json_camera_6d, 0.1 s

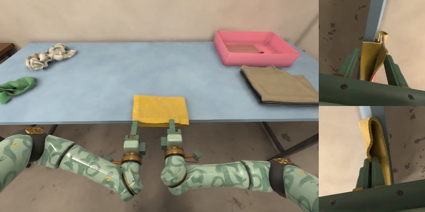R 51 71 549, 0 -67 74, 1 74 67, 3. L -97 92 552, -3 -68 74, 1 -74 -68, 50. Base. Head 0 50. Camera 486, 0 -64 -77
{"right": {"position": [0.051, 0.071, 0.549], "rotation": [1.000, -0.006, -0.006, 0.009, 0.740, 0.673], "gripper": 0.003}, "left": {"position": [-0.097, 0.092, 0.552], "rotation": [-1.000, 0.006, -0.029, 0.015, -0.737, -0.676], "gripper": 0.050}, "base": [0.000, 0.000, 0.000], "head": [-0.002, 0.872]}

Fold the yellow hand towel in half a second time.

{"right": {"position": [0.051, 0.071, 0.549], "rotation": [1.000, -0.007, -0.006, 0.009, 0.740, 0.672], "gripper": 0.000}, "left": {"position": [-0.096, 0.085, 0.558], "rotation": [-1.000, 0.006, -0.028, 0.014, -0.737, -0.676], "gripper": 0.050}, "base": [0.000, 0.000, 0.000], "head": [-0.002, 0.872]}
